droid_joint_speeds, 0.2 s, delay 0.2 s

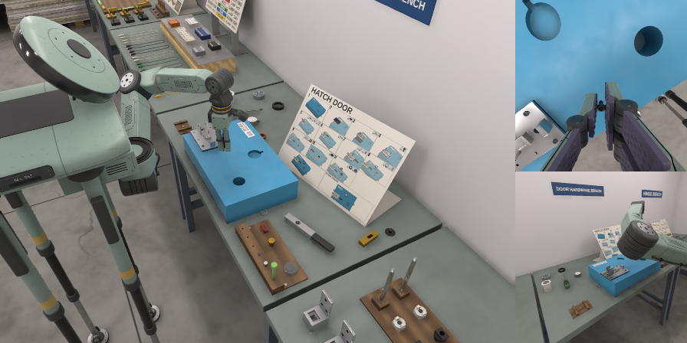R joints -78 107 58 126 57 102 -20, 541 48 187, 1 -1 -100, -60 -80 1, 8. Torso joints 608. Base. Camera 153 -980 1042, 33 67 -67, 89 -45 0

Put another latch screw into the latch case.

[-0.45, 0.16, 0.18, -0.39, 0.08, -0.04, 0.20, 0.95, 0.003, 0.000, 0.000, 0.00]
